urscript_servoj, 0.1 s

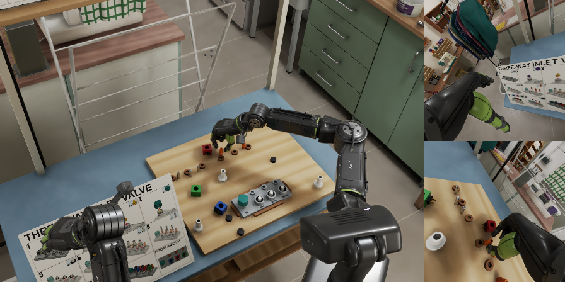R joints 112 81 -118 86 91 -44 4, 513 -516 61, 5 0 -100, 100 2 5, 11, tips 15 28 125, 15 65 126, 6 44 74, -10 40 66, -21 39 60. L joints 117 29 -74 72 78 -97 41, 567 163 371, 0 0 -100, -100 0 0, 96, tips 15 12 123, 21 -106 124, 4 -106 125, -13 -107 122, -28 -104 102. Torso joints 390. Base. Camera 112 527 1287, 26 -63 -73, -91 -42 3
servoj([1.9524, 1.4128, -2.0678, 1.4957, 1.5886, -0.7629, 0.0710]) # right
rq_move(227) # right
set_thumb([0.015, 0.028, 0.125]) # right
set_index([0.015, 0.065, 0.126]) # right
set_middle([0.006, 0.044, 0.074]) # right
set_ring([-0.010, 0.040, 0.066]) # right
set_little([-0.021, 0.039, 0.060]) # right
servoj([2.0346, 0.5083, -1.2974, 1.2599, 1.3621, -1.6955, 0.7189]) # left
rq_move(0) # left
set_thumb([0.015, 0.012, 0.123]) # left
set_index([0.021, -0.106, 0.124]) # left
set_middle([0.004, -0.106, 0.125]) # left
set_ring([-0.013, -0.107, 0.122]) # left
set_little([-0.028, -0.104, 0.102]) # left
set_torso([0.390])
set_base([0.000, 0.000, 0.0000])

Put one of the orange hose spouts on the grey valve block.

servoj([1.9292, 1.4109, -2.0727, 1.4923, 1.5884, -0.7341, 0.0707]) # right
rq_move(249) # right
set_thumb([0.015, 0.034, 0.125]) # right
set_index([0.016, 0.058, 0.126]) # right
set_base([0.000, 0.000, 0.0004])
